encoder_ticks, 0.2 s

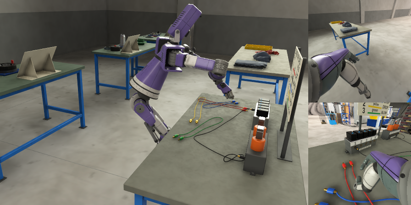R joints 115 39 -113 119 -137 102 0, 508 -195 74, 48 7 -87, 11 -99 -1, 12, tips 18 27 106, 18 67 108, 6 43 74, -10 40 66. L joints 23 40 36 129 44 -91 54, 438 412 179, 35 -35 -87, -71 -70 0, 96, tips 15 12 123, 21 -106 124, 4 -106 125, -13 -107 122. Torso joints 410. Base. Camera -316 -2019 739, 13 93 -35, 99 -12 3
3355,2487,758,3397,494,3206,2044,12,18,27,106,18,67,108,6,43,74,-10,40,66,2310,2508,2463,3511,2549,1012,2666,96,15,12,123,21,-106,124,4,-106,125,-13,-107,122,410,0,0,2048

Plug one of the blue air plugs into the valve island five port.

3329,2399,768,3327,490,3198,2038,12,18,28,106,18,66,108,6,44,73,-10,40,66,2310,2508,2464,3511,2550,1012,2666,96,15,12,123,21,-106,124,4,-106,125,-13,-107,122,410,0,0,2048
